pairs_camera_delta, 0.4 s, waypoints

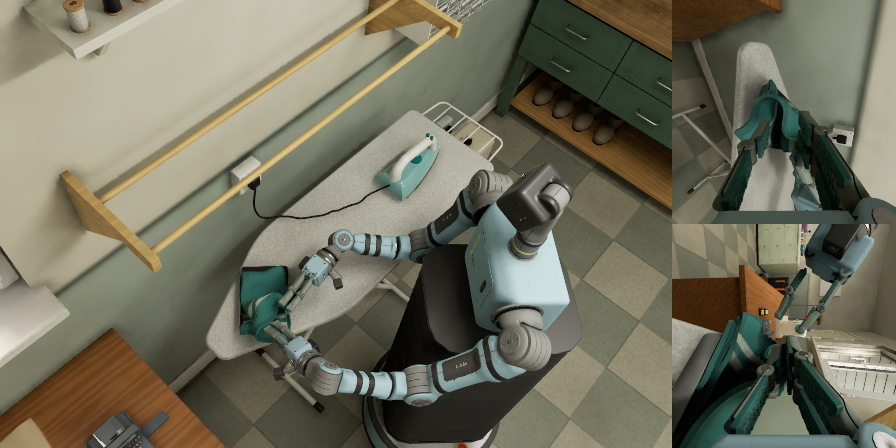R -127 216 1728, -61 72 -32, -3 -42 -90, 4. L -155 291 1675, -58 -31 76, -23 -83 -51, 36. Camera 2571, 7 -54 -84

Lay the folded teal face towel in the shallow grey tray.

R: position x=-2 y=-7 z=+1 rotation rx=+0.0 ry=+0.3 rz=+0.4 grip=+2 | L: position x=+29 y=+24 z=+21 rotation rx=+7.4 ry=-2.9 rz=+2.3 grip=+14
